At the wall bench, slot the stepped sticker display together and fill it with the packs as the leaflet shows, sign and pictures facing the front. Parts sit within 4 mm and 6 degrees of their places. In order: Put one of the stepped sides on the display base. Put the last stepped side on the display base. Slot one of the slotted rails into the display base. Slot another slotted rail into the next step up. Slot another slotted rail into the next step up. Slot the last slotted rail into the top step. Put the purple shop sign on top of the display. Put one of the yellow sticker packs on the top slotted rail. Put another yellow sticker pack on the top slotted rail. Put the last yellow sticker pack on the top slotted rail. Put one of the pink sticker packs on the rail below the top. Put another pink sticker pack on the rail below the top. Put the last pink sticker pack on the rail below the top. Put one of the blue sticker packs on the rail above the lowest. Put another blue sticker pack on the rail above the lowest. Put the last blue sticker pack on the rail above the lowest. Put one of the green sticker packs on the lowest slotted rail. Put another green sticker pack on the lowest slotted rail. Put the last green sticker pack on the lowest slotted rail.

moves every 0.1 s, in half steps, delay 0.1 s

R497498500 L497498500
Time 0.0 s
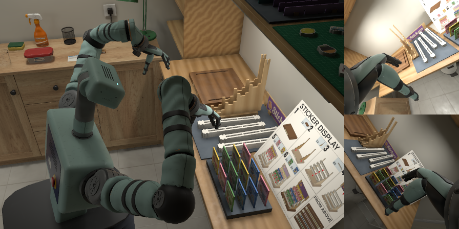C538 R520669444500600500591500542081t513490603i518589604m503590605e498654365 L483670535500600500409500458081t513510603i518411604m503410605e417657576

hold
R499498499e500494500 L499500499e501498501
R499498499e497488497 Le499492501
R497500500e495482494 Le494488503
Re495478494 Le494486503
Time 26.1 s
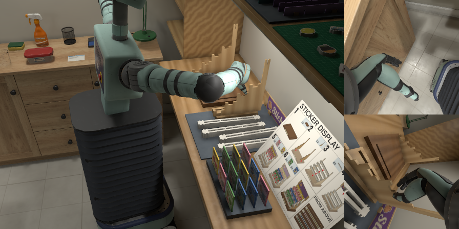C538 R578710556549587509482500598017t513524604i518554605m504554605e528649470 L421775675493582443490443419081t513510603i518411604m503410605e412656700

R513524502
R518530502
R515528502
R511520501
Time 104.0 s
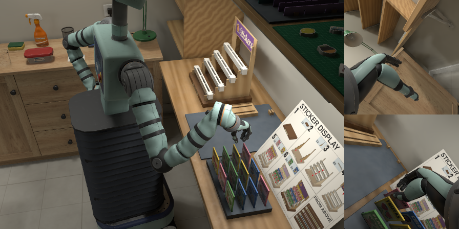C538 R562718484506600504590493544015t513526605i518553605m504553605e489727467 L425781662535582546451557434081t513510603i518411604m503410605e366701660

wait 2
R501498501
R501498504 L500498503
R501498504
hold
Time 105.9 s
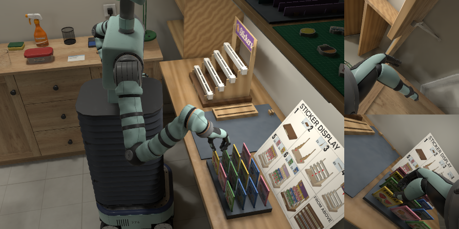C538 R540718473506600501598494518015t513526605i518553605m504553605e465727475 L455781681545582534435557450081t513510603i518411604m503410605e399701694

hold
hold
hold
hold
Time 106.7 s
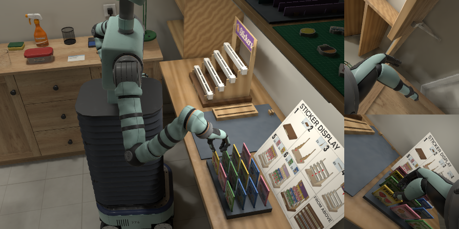C538 R540718472506600502598493518015t513526605i518553605m504553605e465727475 L455781680546582535435557450081t513510603i518411604m503410605e399701694

R497504500
R494514497
R494520497
R497522497
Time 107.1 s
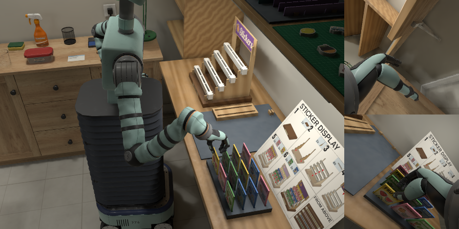C538 R539720472506600502598493518015t513526605i518553605m504553605e464728477 L455781680546582535435557450081t513510603i518411604m503410605e399701694

R499520499
R500516500
R501508501
hold
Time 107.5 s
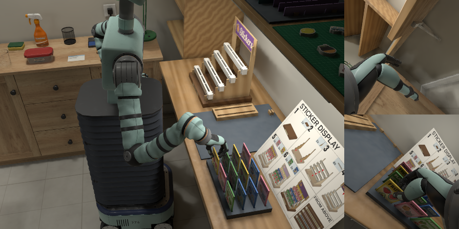C538 R539725471506600502598493518015t513526605i518553605m504553605e463731480 L455781680546582535435557450081t513510603i518411604m503410605e399701694

R499498501
hold
hold
hold
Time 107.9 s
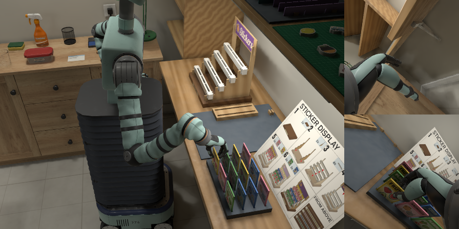C538 R538725471506600502598493518015t513526605i518553605m504553605e463731480 L455781680546582535435557450081t513510603i518411604m503410605e399701694

Rt500504500i501498500m500498500
hold
Rt500505500i500498500m500498500
Rt500506499i500498500m500498500
Rt501505499i500498500m500498500
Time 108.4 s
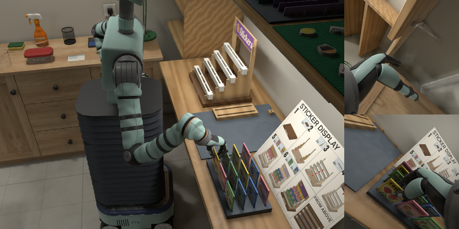C538 R539725471506600502598493518007t513531605i518551605m504551605e463731480 L455781680546582535435557450081t513510603i518411604m503410605e399701694

Ri500498500m500497500
Ri500498500
Rt500501500i500498500m500497500
Rt500502500i500498500
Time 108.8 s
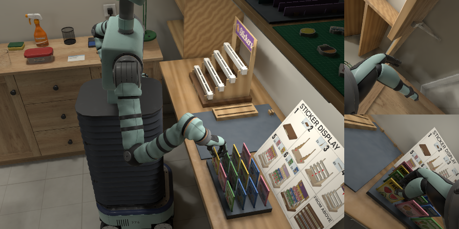C538 R539725471506600502598493518002t514533604i518549606m504548606e463731480 L455781680546582535435557450081t513510603i518411604m503410605e399701694

Rt500504499i500498500
Rt499505499i499498500m499497500
Rt499504499
R500496500t499503499i499498500m500496499
R500484500t498501499i499496499m501496498e506496495
R500468500t498500499
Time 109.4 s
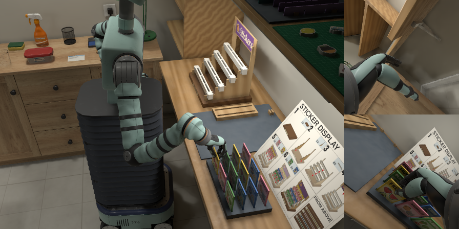C538 R538725471506600502598493518001t513534605i517548606m503547607e463731480 L455781680546582535435557450081t513510603i518411604m503410605e399701694

R500448500
R500432500
R500424500t500505499m500501500e508446449
R500420503t501506499e512440451
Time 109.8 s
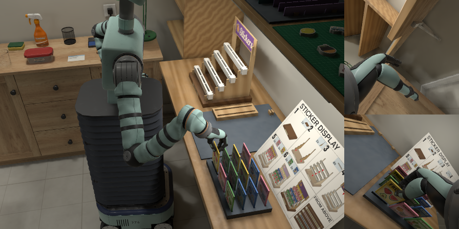C538 R539713471506600501598494518001t511531604i517545606m503545605e464721469 L455781680546582535435557450081t513510603i518411604m503410605e399701694

R501412510m500502500e511428447
R505406520t501507498m500500499e514416447
R511408542t501508497e522412456
R516418564m500496498e528414466
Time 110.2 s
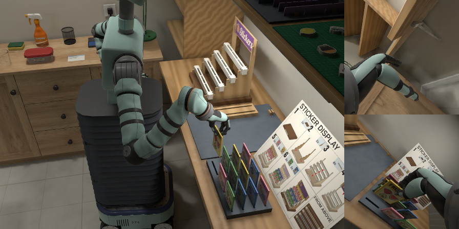C538 R539696473506600501598494518001t512533605i517546606m503548606e467708461 L455781680546582535435557450081t513510603i518411604m503410605e399701694

R520438584e534422477
R524456595e540430488
R525470602e548436497
R526480606e554438502
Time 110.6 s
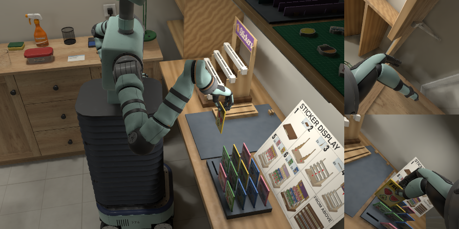C538 R544681493506600501598494517000t512534604i517547606m503547605e477685455 L455781680546582535435557450081t513510603i518411604m503410605e399701694

R526484606e555434507
R524486606e564440517
R524488606e579454530
R525488607e593472542
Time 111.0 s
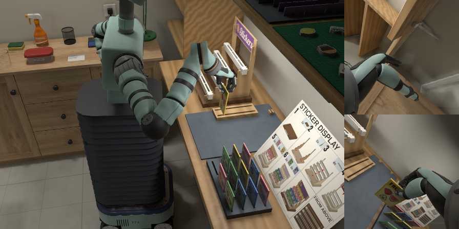C538 R549679513506600500598494517000t512534604i517547606m503547605e487673456 L455781680546582535435557450081t513510603i518411604m503410605e399701694

R523488609e599482555
R523488611e599480567
R523488611e594480576
R520490611502498496500e587486583
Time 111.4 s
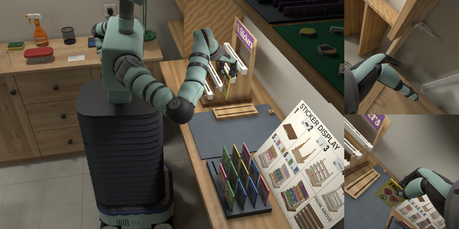C538 R555677539506600501598494517000t512534604i517547606m503547605e512666472 L455781680546582535435557450081t513510603i518411604m503410605e399701694

R519492610503496494500e575490585
R519492610503496494500e567490588
R519492610503496494500e560492592
R519492610e552492599
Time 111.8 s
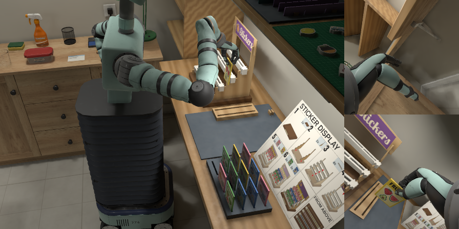C538 R560675563508600502598492518000t512534604i517547606m503547605e527663492 L455781681546582535435557450081t513510603i518411604m503410605e399701694

R516494610502496496500e544494598
R516494610502496493500e535498598
R516494610502496493500e528500602
R516494610502496493500e520502601
